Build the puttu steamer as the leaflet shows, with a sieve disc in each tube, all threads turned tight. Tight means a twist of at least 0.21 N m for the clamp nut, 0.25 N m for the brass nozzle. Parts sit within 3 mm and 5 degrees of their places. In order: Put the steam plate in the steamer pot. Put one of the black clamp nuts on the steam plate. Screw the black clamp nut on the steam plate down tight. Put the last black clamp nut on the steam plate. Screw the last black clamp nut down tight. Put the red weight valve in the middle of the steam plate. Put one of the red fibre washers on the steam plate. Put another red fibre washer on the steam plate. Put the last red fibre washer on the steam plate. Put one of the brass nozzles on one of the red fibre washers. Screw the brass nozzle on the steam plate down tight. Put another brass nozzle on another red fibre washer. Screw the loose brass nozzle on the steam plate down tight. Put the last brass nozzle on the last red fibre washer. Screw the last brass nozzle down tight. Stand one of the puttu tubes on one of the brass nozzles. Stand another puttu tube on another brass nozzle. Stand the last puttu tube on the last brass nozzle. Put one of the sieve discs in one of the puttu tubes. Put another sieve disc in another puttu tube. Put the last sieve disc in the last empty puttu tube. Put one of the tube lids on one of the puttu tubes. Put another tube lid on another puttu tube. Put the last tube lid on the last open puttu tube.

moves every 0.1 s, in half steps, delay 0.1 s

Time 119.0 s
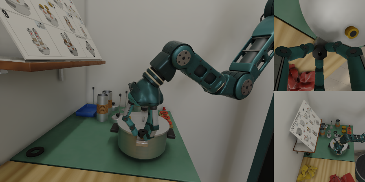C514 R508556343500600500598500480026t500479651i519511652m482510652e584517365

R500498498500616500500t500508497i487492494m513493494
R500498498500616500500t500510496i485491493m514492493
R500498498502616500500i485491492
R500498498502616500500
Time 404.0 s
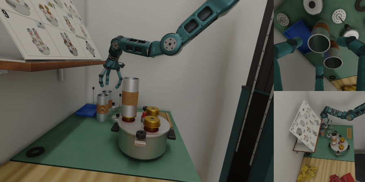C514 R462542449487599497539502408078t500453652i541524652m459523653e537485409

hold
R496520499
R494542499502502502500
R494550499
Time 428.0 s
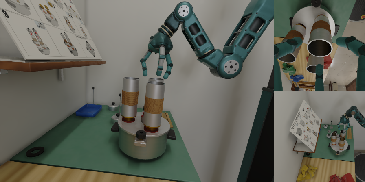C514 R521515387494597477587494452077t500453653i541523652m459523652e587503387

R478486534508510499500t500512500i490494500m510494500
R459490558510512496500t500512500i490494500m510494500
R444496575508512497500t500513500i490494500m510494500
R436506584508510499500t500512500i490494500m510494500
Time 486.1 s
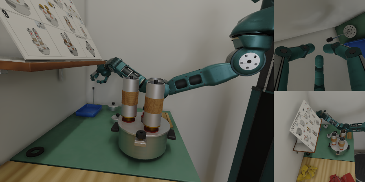C514 R436541474441565548519569430026t500477652i518511652m482510652e532537412

R487508508533486492500
R489504506535488492500
R491504506535490492500
R491504504535490492500
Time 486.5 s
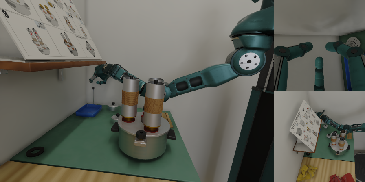C514 R434542476440556558529582450032t500475653i521512653m479512653e533540412

R494504503533492492500
R498504500522496496500
R500502500508498499500
R500498500
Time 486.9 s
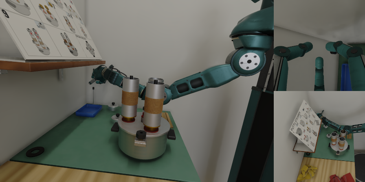C514 R433542476440549563534587465032t500475653i521512653m479512653e534542411

hold
R500498500498500502500t500498500i502501500m498501500
R502498500487504504500t500496500i504502500m496502500
R504500499473508509500
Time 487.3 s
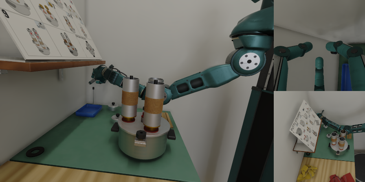C514 R433542476440550562532587462035t500474653i522513653m478513653e534541411

R508502499465510510500t500498500
R511508496465512510500
R517508495465512510500
R519504493465512510500
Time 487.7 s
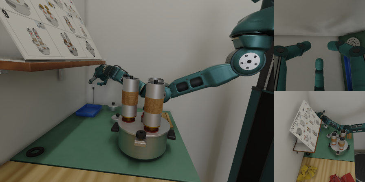C514 R435544475440559553522577440040t500472653i524514653m476514653e533540412

R519496495467514510500
R517484493467516508500
R515466493467516508500
R513450494469516508500
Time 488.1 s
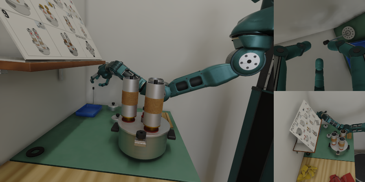C514 R439541474441567544510561421040t500472653i524514653m475514653e532537413

R511440496469516508500
R508434497469518508500
R506438497469518508500
R502450500470520505500
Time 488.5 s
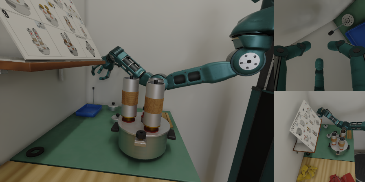C514 R440530473441572537498545411040t500472653i524514653m475514653e529529414

R500466502472520505500
R500478502476518502500
R502492502484512501500
hold
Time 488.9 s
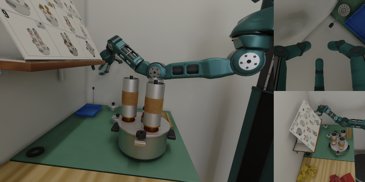C514 R441524473444577531484527405040t500472653i524514653m475514653e525514417

hold
hold
R496508499512492498500t500502499i498499499m502499499
R492520499522484496500t500505499i494496498m507496498
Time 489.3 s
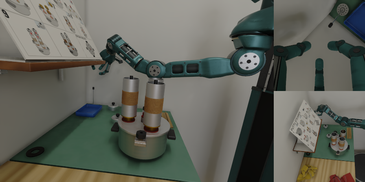C514 R441524473443576531486529405040t500472653i524514652m476514653e525515416

R491536497527480493500t500503500i498499500m502499500
R494544499529480493500t500502499i497498499m503498499
R494550499531480492500t500507498i491495497m508495497
R494552501531480492500t500501500i499499500m501499500
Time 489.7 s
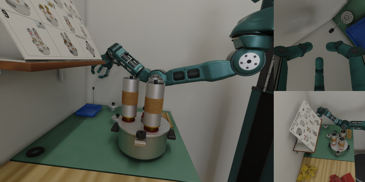C514 R439532473442572539501548412029t500476651i519511651m481511651e528528414

R492546501531480492500t500505499i495497498m505497498
R491540504531482492500t500497501i505503502m495503502
R489528504531484492500t500497501
R487522504531484492500
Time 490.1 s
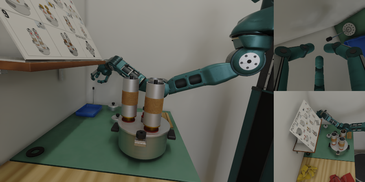C514 R437540474441567545513563424025t500478651i518510651m482510651e531535413

R487514506533484492500i502501501m498501501
R487508506533486490500
R487504506533488490500
R487500506535488492500
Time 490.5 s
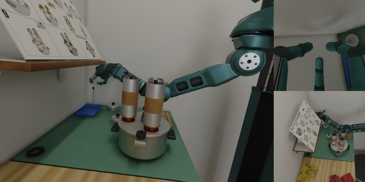C514 R434542476441559555527579445032t500476652i521512652m479512652e533539412

R491502504535490492500
R494504503533492492500
R496502501522494496500
R498502500508498499500
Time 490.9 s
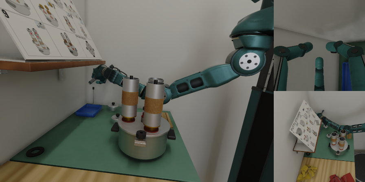C514 R433542476440549563534587465032t500476652i521512652m479512652e534542411

hold
hold
R502498500487504504500t500497500i503502500m497502500
R506498499473508509500t500496500
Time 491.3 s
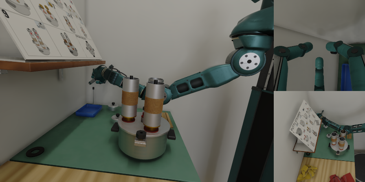C514 R433543476440550562533587462033t500475652i521512652m478512652e534541411

R510500498466510512500
R514508498463512511500
R515508495465512510500
R517504493467512510500
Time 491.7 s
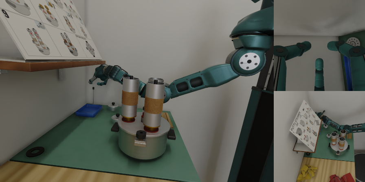C514 R435544476440559553522577439039t500472652i524514652m476514652e533540412

R519496493467514510500
R519484495467516508500
R517466495467516508500
R513450494467516508500
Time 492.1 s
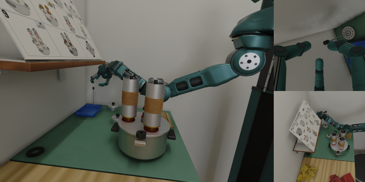C514 R439541474441567545510561422040t500472652i524514652m476514652e532537413

R509440494469516508500
R507432495469518508500
R506440497468518506500
R502450500470518505500
